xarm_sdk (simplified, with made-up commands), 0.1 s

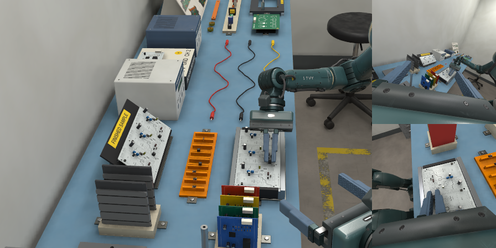R 371 -134 51, 5 69 -72, 100 -8 0, 7. L 335 330 320, 55 -83 -7, -83 -55 0, 110. Base. Camera 467 989 881, 9 -84 -54, -100 -7 -5
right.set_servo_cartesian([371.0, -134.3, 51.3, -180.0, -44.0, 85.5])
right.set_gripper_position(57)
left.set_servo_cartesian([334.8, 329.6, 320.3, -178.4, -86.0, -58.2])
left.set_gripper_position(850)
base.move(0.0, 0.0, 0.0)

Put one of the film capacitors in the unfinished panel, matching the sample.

right.set_servo_cartesian([371.2, -133.9, 50.8, -180.1, -44.0, 85.6])
right.set_gripper_position(1)
left.set_servo_cartesian([334.8, 329.5, 320.3, -178.3, -86.0, -58.3])
